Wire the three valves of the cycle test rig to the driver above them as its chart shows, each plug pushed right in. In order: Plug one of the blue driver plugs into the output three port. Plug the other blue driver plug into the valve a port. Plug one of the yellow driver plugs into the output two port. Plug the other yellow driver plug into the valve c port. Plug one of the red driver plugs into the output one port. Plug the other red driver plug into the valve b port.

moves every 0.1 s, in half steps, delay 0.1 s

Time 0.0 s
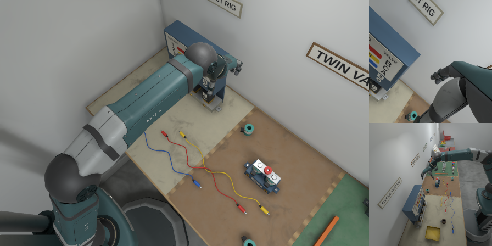C564 R517652357499600501571500571096t515488623i521606624m504606625e438605270

hold
R500496500
R500486500e500486500
R500470500e500468500
R500458500e500458500
R500450500e500458500
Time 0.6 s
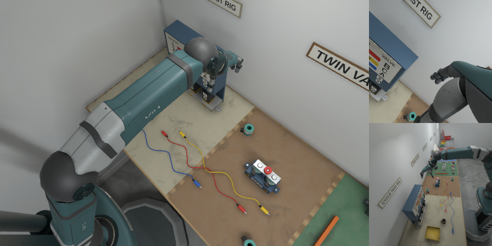C564 R517647357499600501571500571096t515488623i521606624m504606625e438602270

R500450500e500458500
R500452500e500458500
R500458500e500458500
R500460500e500458500
R500460500e500458500
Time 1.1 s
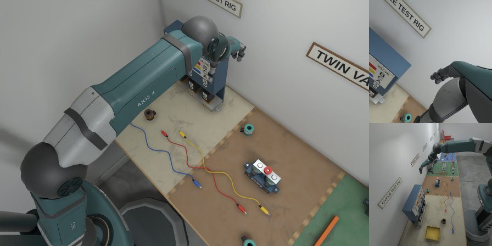C564 R517633357499600501571500571096t515488623i521606624m504606625e438589271

R500458500e500458500
R500458500e500458500
R500460500e500458500
R500464500e500458500
R499474498e499460498
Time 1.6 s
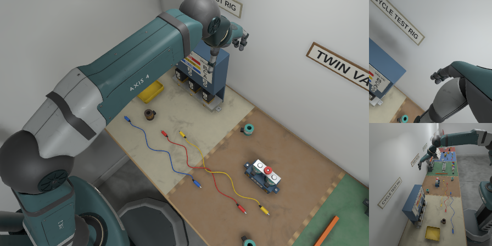C564 R517622357499600501571500571096t515488623i521606624m504606625e438577271

Re499478498
R502496499
hold
hold
hold
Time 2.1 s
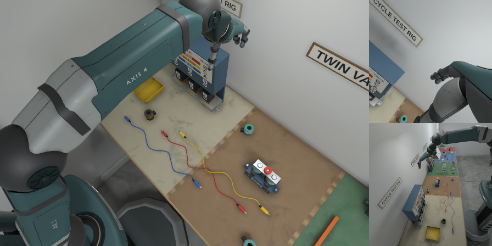C564 R517620357499600501571500571096t515488623i521606624m504606625e438574270

Rm500499500
Ri498500500m500488501
R500500500i496500500m500457488
Ri495500500m501442464
Rm502456454
Ri498500500m502479465
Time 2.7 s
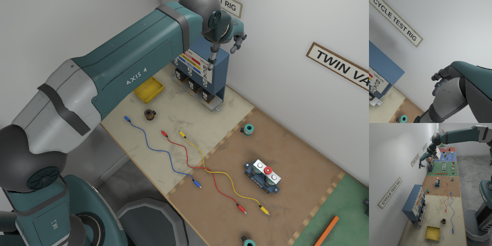C564 R517621357499600501571500571077t515488623i517605624m505554603e438574270

Rm501495485
Rm500498493
Rm500500495
R498508496t500510501i499490501
R493522486499498498500t500512501i499489501
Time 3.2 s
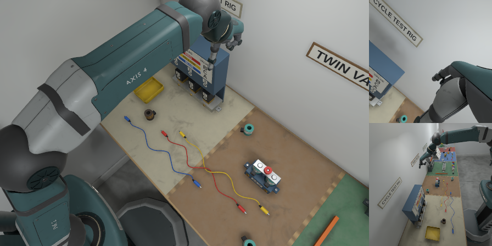C564 R517621357499600501571500571071t515488623i516605624m506544575e438574270

R488542472497494495500t500513501i500487500
R484564459496492493500t500510497i500487491
R481580452496492491500t500511490i500486485
R481588447494492492500t501513483i501489484
R480590445494492492500t500509485i501491490
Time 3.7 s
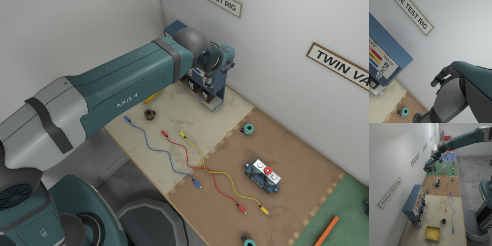C564 R514637347505600498566498575038t516509619i515580614m506544574e433571264

R478590446494492492500t501511491i502490497
R477590444493490490500t500506498i500499499
R479590444493490490500t500511497i501492497m500500498
R480590445494492492500t500503499i500497500m500499500
R480592445494494492500
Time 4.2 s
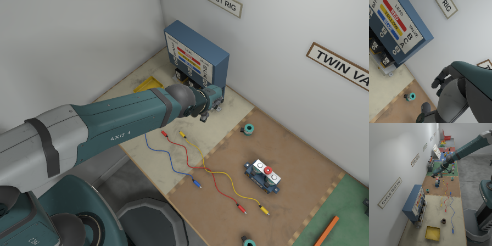C564 R507664331515599493559497581017t516524606i517569606m506544573e428568258

R480590445494492492500t501499500m500500501
R479590444493492490500t501502499i501496498
R479590444493494490500t501512497i502488495m500500497
R480590445494494492500t500501500i500501500m500501500
R480590445494494492500t500498501m500500501
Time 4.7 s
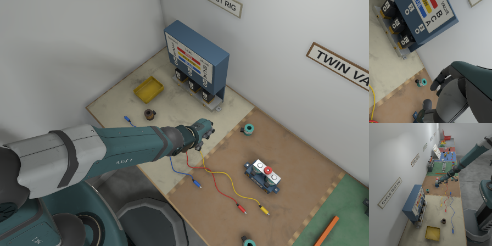C564 R502688316524596488553497584008t517530604i518562605m506543573e433570260

R480592445491494491500
R479590444491494491500
R480590445493494490500
R480590445494496492500
R481586447492496493500
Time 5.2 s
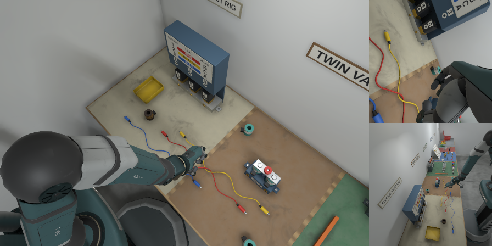C564 R496713301533593483549498587017t517525606i517569607m506543575e448578269

R484574454492496493500
R490556467495498494500
R495536480
hold
R501502497
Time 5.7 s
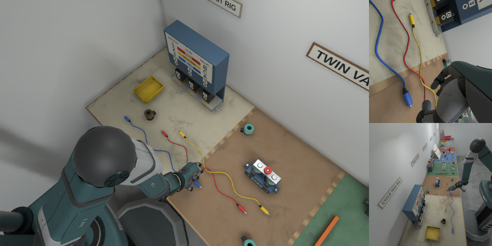C564 R494726294537591480547500588017t517525606i517569607m506543575e460588275

hold
hold
R500516500
R500532500
R500546500
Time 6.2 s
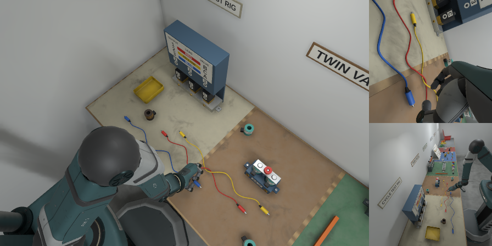C564 R494729293537591480547500588017t517525606i517569607m506543575e463592276

R500552500
R500548500
R500540500
R500528500
R500518500
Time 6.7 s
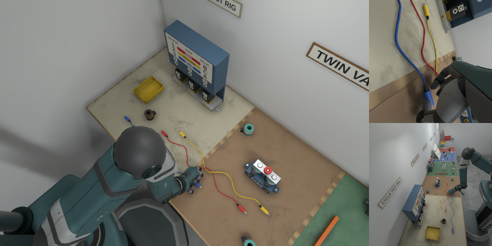C564 R494741293537591480547500588016t517525606i517569607m506543575e471604281

R498510501
R497508499t500500501
Ri500501502
hold
Rt501504501i500496502
Ri500496501
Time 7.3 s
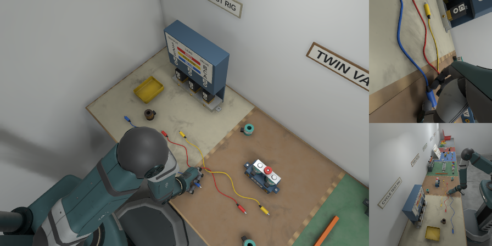C564 R494741294537591481548499588016t517525606i517569607m506543575e471604282

Rt501505500
Ri501495500
hold
hold
Rt500497501
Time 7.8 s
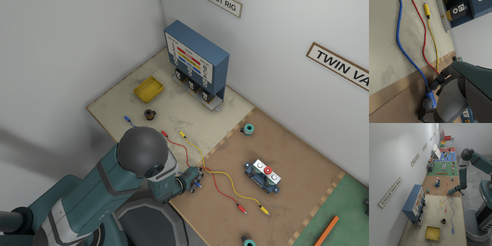C564 R494741294537591481547499588011t517529606i517566607m506543575e471604282

Ri500496501
hold
Rt501503499i501496499m500500499
Rt502514494i502487494m500500497
Rt503523488i504479488
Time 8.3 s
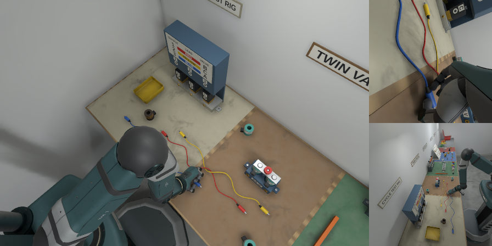C564 R494741294537591481547499588011t517528606i518565607m506543574e471604282

Rt504523488i504480488m500500497
Ri504481490m500500497
Rt503519490m500500497
Rt503518491m500500497
R501502497m500500497
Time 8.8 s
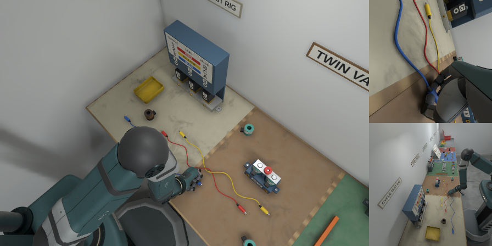C564 R493741294537591481547499588000t517538603i519559604m506543569e471604282

R496488502498496501500
R492468511497494499500t503518489i504480488m500500497
R484442526499488498500t503517489i504481487m500500497
R475426539499484498500t503513492i504484490
R468420558496478497500t502509495i502487493m500500497
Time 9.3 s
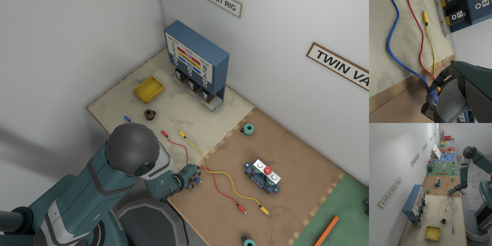C564 R492735297539590482543500590000t517538604i519559606m506544565e466597281

R464422571496472497500t502506497i502491495
R459424579496468496500t501508496i502490494m500501498
R453424577496468496500t502512494i503488493m500502499
R447422573496468497500t502515492i503485491m500501500
R439422570496468497500t503517490i502483489
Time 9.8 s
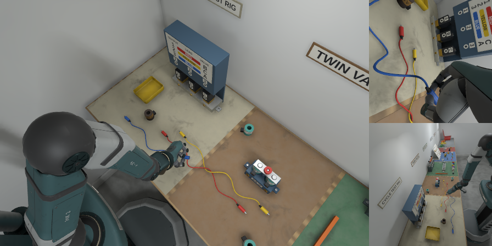C564 R482713315546588489518502598001t517536604i520559606m506545562e442579276

R433422562498468496500t504518489i499483488m500500501
R427420556498468496500t505519488i502481486
R426418552498468496500t505522487i505478485
R426418552497470495500
R430420557497470495500
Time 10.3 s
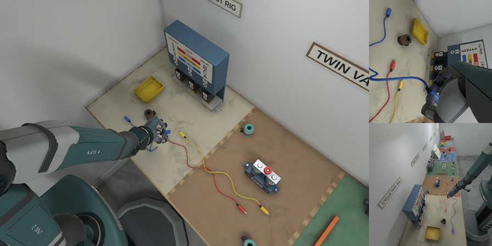C564 R465692331551586501489506599000t517537604i519559606m506545562e422568262

R434420561499470494500
R436418565500472496500
R438420564498474496500
R439420566498474496500
R440420568499474494500
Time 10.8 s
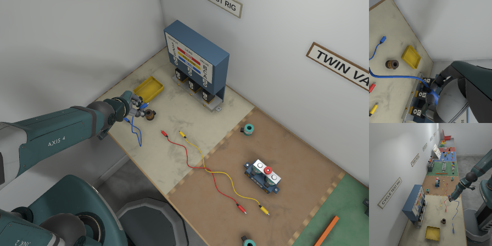C564 R448669347554583514463509593000t517537604i518558606m506545563e413565249

R440420568500476496500
R440420568500478496500
R440420568502478495500
R441420565501478493500
R441420565499478494500
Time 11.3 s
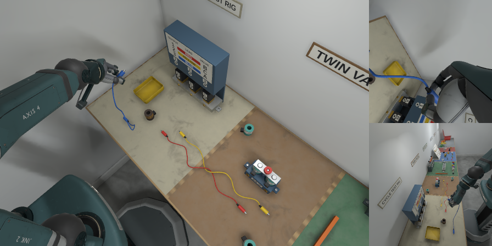C564 R433647366554580525444512582000t517537604i518558606m506545563e412566250

R441422565499480494500t505522487i505478483
R446426562502482495500
R451432555502484495500
R460448542503488496500
R473466527501492497500
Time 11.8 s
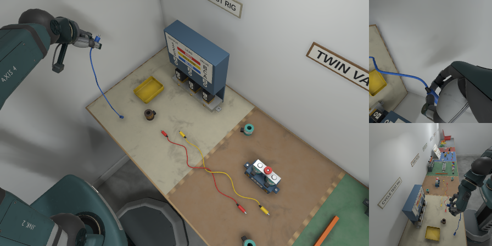C564 R419627383553577535431516571000t517537604i519558606m506545563e411567259

R487482513t505520489i505479484
Rt504517492i504481487m500500499
Rt503513495i503485490m500501498
Rt503509497i503488493
hold
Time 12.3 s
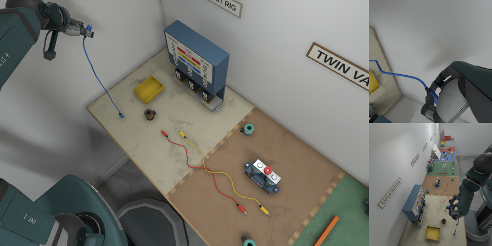C564 R415622387553577537429516568001t517536605i518558607m506545562e411567262

Rm500500501
hold
hold
hold
Rt504511495m500499501
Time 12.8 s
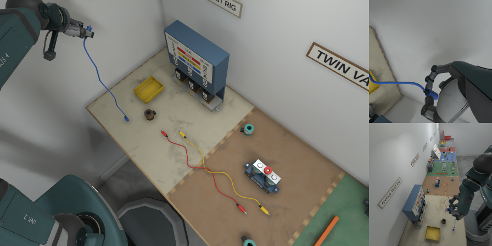C564 R415622387553577537429516568000t516536606i527556606m506546562e411567262

hold
hold
Rt505511494i494490492
hold
hold
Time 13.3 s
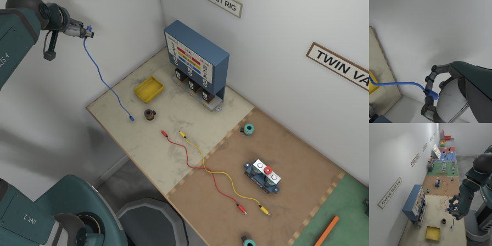C564 R415622387553577537429516568000t517536606i526556606m506545563e411567262

Rt504512494i498489493
hold
Ri500490494
hold
hold
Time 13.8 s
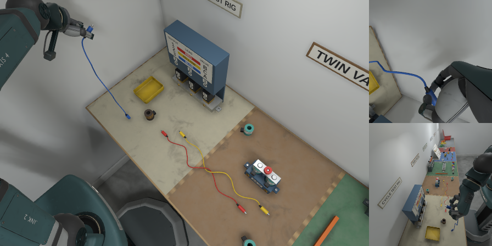C564 R415622387553577537429516568002t520535606i519557606m506545563e411567262

hold
R503484496
R508464494500502500500
R517442489500504500500
R528432484500506500500
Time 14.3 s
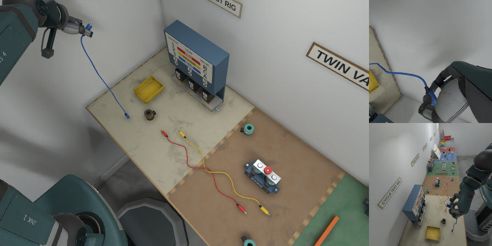C564 R416618386553577537429516569002t520535606i519558606m506545563e411567261

R540442478500508500500
R550460471500510500500
R563480465500514500500
R573494457500516500500
R585500451500520500500
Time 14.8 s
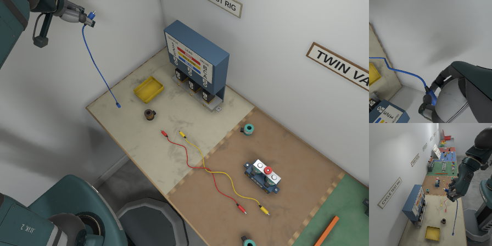C564 R427606379556577532435516574002t520535606i519558606m506545563e412566255

R599500447500524500500t501515493i503488493
R612500442498528501500t501517491i503486492
R624500439498530501500t501519489i504484490
R636500437498534501500t501521487i504482488
R646500434498536501500t502523485i505480485
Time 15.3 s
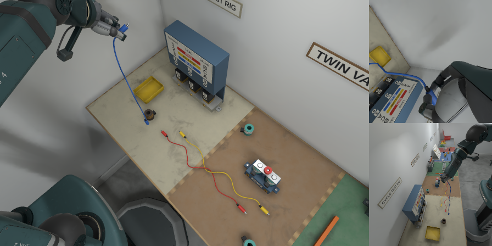C564 R454606364561577519453516587001t520535606i519558606m506545563e412565247

R653500435498536501500t502524484i505479484
R653500440496536502500
R656500441496536502500
R656502445498534501500
R648502451498530501500
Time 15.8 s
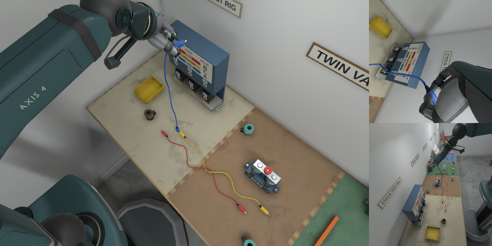C564 R492606348561579496484517597000t520536605i519558606m506545563e416566250

R640500458498526501500
R630500465499522498500
R619500470499520498500
R604500475500516500500
R593500481501514497500
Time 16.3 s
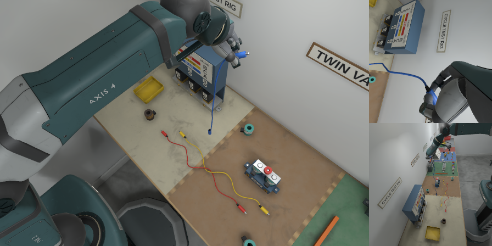C564 R529606337557580481508518598000t520536605i519558606m506545563e435571263

R579500483501510497500
R564502486499508498500
R552514488500506500500
R538532492500506500500
R515560499
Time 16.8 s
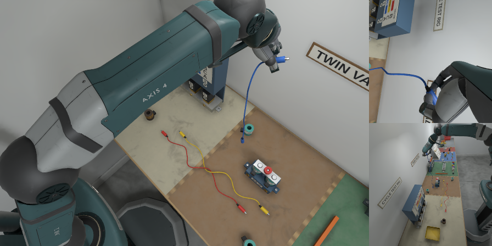C564 R546607334556580476516518597000t520536605i519558606m506545563e444576267

R491584509500498500500
R456592524498492501500t501521487i505479485
R427592538497488504500t500519489i504481487
R414588543498486505500t500520488i504481486
R410588544498486505500t501522486i505479484
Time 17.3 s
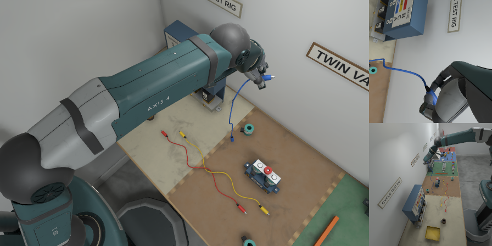C564 R540629338556580478512519597000t519536606i519558607m506545563e441574267

R411588546498484505500t502523485i505478483
R409590547498484505500
R412590548499484503500
R417594548501484502500
R421598548504484500500
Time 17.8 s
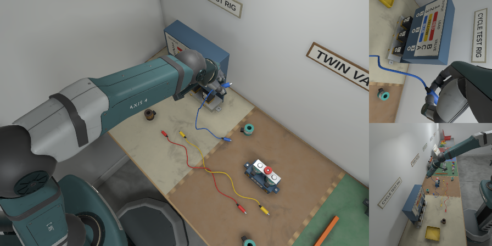C564 R517653350555582484497521598000t517537605i519558607m506545563e435573269

R426604548507486496500
R430606548511486495500
R436608547513488494500
R443606551514488493500
R454600552513488494500
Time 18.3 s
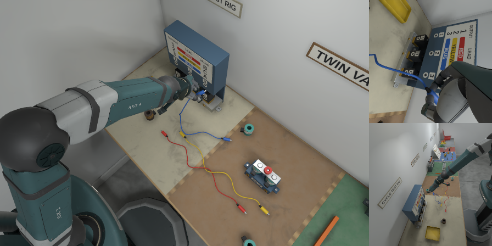C564 R498681362560580498485514598000t517537605i519558607m506545563e436577279

R483578555509492496500
R513554558507496496500
R527530551
R530514539502500499500
R519504520
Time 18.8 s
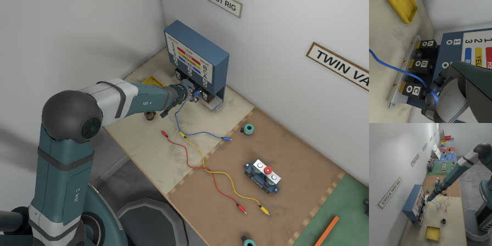C564 R497700377563578507480508598000t516537605i519558607m506545563e442590294

R505500506t504519490i505480485m500500499
Rt504515493i504483488m500501498
Rt503511495i503486491
Rt502509496i502488492
Rm500500501
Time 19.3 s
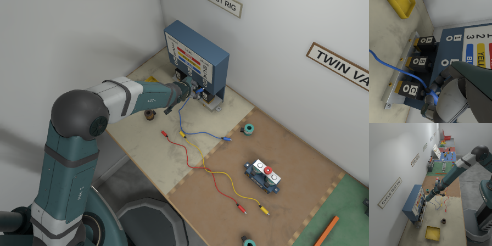C564 R499700379563577507480507598001t517536606i518558607m506546561e443592296

hold
Rt503510495i494492494
hold
hold
hold
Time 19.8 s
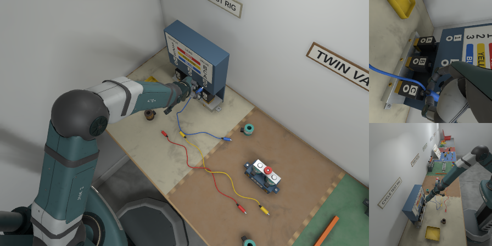C564 R499700379563577507480507598001t516535606i521558606m506546562e443592296

hold
Rt504511495i501489494
hold
hold
hold
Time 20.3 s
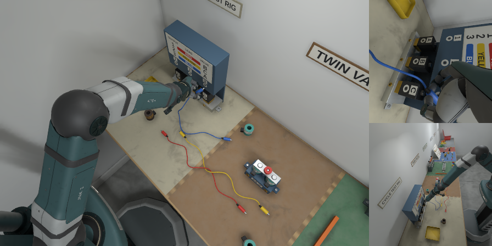C564 R499700379563577507480507598002t518535606i520558606m506546562e443592296

hold
R500500500494496501500
R500500500485494501500
R498500501477490503500
R498500501472486503500
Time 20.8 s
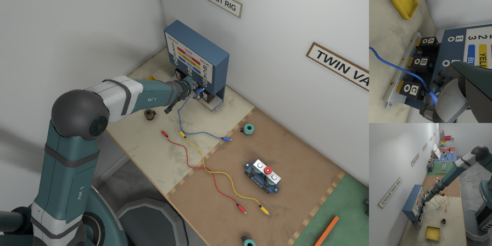C564 R499700379563578503477515596002t519535606i520558606m506546562e443592296

R497500499469484504500
R497500499467482505500
R497498499467482505500
R497498499468482507500
R500500500469480509500
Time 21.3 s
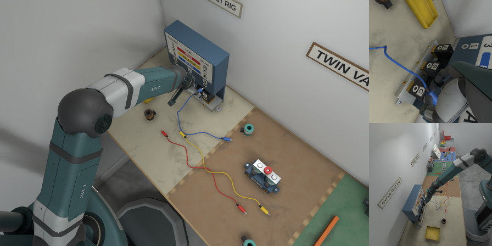C564 R498700379560579491463538585002t519535606i520558606m506546562e444595299

R500500500469480509500
R497500499470480511500t502513494m500499501
R500500500473482509500t501511495
R504500504481488507500
R509500509489492505500
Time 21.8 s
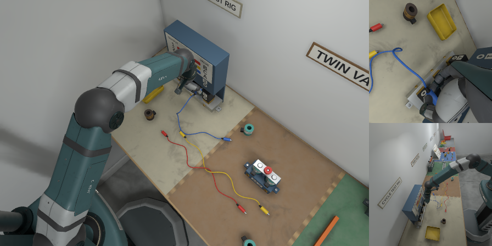C564 R498700378556580478444556561001t518535606i519558606m506545563e447605306

R508500507495496503500
hold
hold
hold
R504500503500500500500
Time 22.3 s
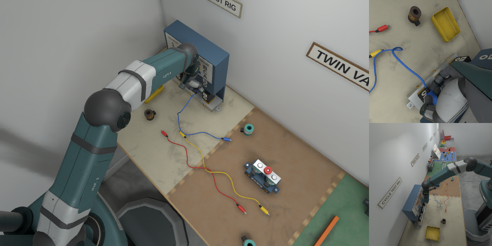C564 R499700380556580477442557558001t518535606i519558606m506545563e448608307

R507498505498500501500
R507498505
R505498506
R504500504502498499500
R506500504503496496500
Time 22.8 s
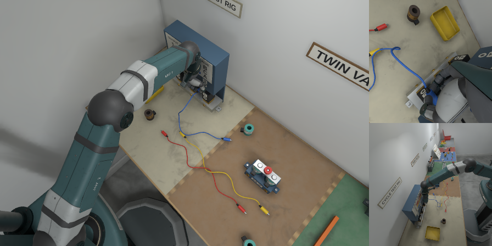C564 R500700381555580476442557557001t518535606i519558606m506545563e449610308

R508498503510492493500
R506498504514488488500
R507496505515486486500t502513493
R508498507513488487500t502515492i502486492
R509496509509492491500t502518490i502484490
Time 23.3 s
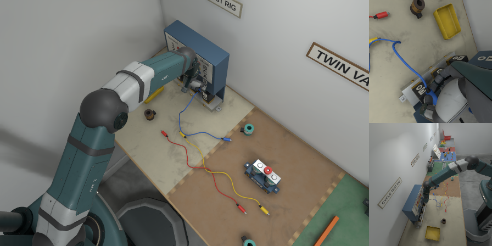C564 R502700382564576490441557557001t519535606i520558606m506545563e447605305

R510496511t502520489i503482488
R512496510t502521487i504480485
R512496512t502523485i504478483
R515496513
R516496514t502523485i504478485
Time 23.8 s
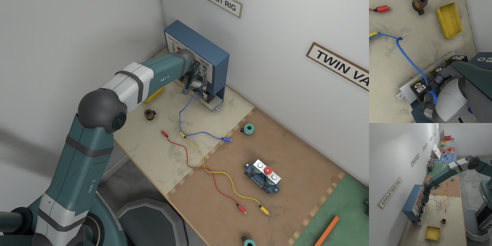C564 R503700383566575493441557557000t520537604i519559606m506545563e447604305

hold
hold
R508496507
R497498499
R496498497
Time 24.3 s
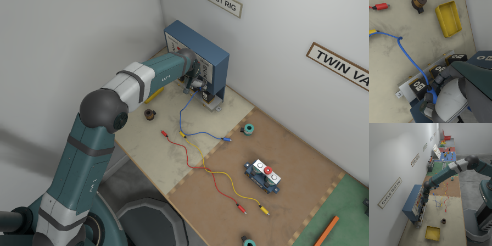C564 R503700384566575494441557557000t520538604i519559607m506545563e448605305

R496498497
Rt502520487i505478485
Rt502517490i504481488m500501499
Rt502518488i504480486
Rt502521486i505478484
Rt502517489i504482488
Rt500506497i501493497
Rt500499500i500501500
Rt500497501i499503500
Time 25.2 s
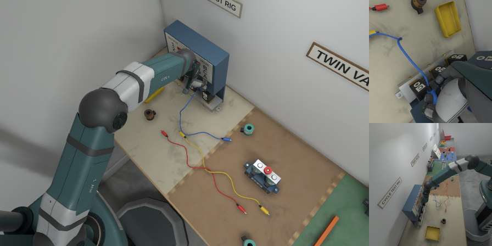C564 R503700384566575493441557557001t519537605i518559608m506546562e447604305

Rt500495501i499504499
Rt499491500i499509499m500499505
Rt499490501i499509500m500499506
Rt499493501i500505500m500498508
Rt499497501i500501500m500499507
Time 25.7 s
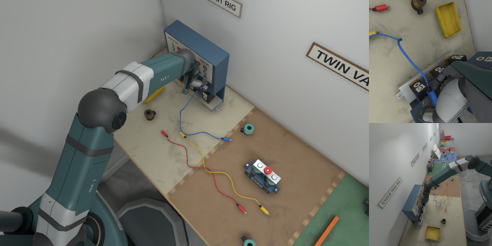C564 R503700383566575493441557557014t518528605i517568607m506545566e447604305

Ri500499500m500500505
R497498499m500500504
R489492496
R476484492501500502500
R463478483
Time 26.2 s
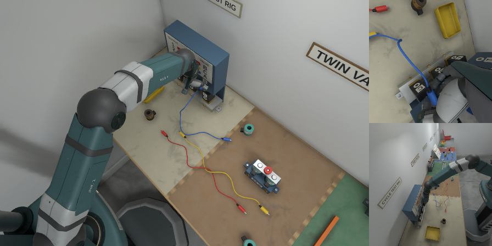C564 R502699383566575493441557557017t517525606i517569608m506544574e446603304

R449474474
R436472460501500502500
R429472446504502503500
R450470440508510503500
R481468440512520501500
